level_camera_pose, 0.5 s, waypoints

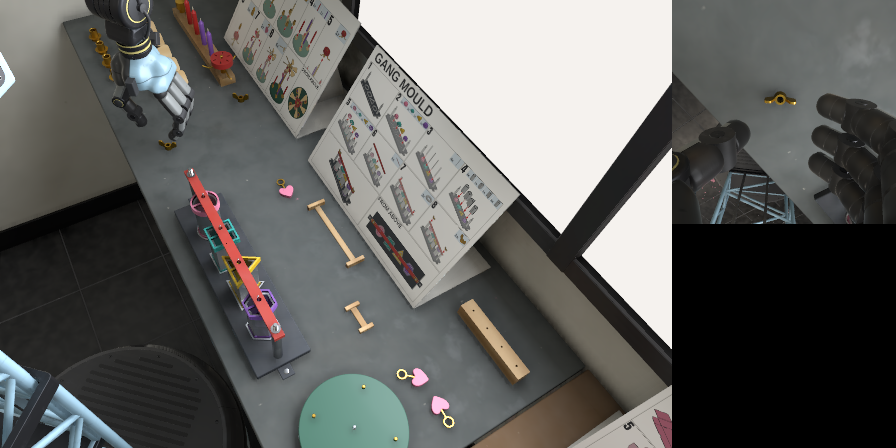R -329 810 822, 3 100 0, 99 -3 -11, 55, tips 0 -43 176, 30 36 178, 0 36 178, -30 36 178. Camera 905, 5 82 57, 100 -6 0
R418702455503600500599497489055t500500500i500500500m500500500r500500500

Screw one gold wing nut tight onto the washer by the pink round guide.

R417708457503600500599497488051t500503500i500500499
